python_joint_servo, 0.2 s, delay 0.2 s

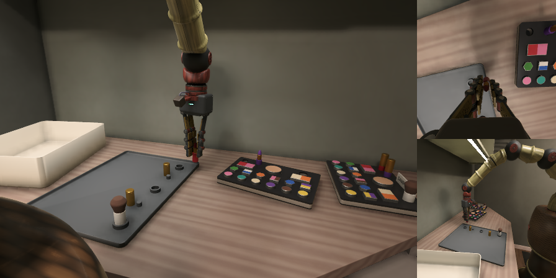R joints -9 52 17 66 0 45 16, 749 114 74, 0 0 -100, -14 -99 0, 17. Torso joints 365. Base. Camera 80 -189 350, 89 34 -31, 37 -93 2
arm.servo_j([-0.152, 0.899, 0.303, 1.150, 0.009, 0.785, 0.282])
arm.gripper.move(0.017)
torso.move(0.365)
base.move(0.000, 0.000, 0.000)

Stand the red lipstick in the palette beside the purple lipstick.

arm.servo_j([-0.025, 1.065, 0.196, 0.926, 0.005, 0.951, 0.159])
arm.gripper.move(0.011)
